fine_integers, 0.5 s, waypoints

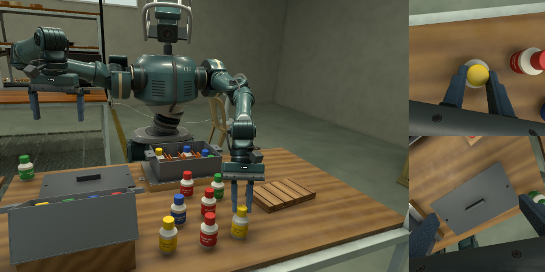R 388 -412 275, 0 -1 -100, -29 -96 1, 110. L 710 30 86, 42 -15 -90, -34 -94 0, 27. Base. Camera 1243 -318 492, -87 37 -32, 37 93 6
38812,-41212,27460,30976,-4557,-17,11000,70983,2991,8575,29407,-5236,6847,2669,0,0,0

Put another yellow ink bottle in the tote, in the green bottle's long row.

38823,-41224,27434,30976,-4557,-15,11000,69979,2723,19755,29406,-5230,6844,2079,-19,-6,1
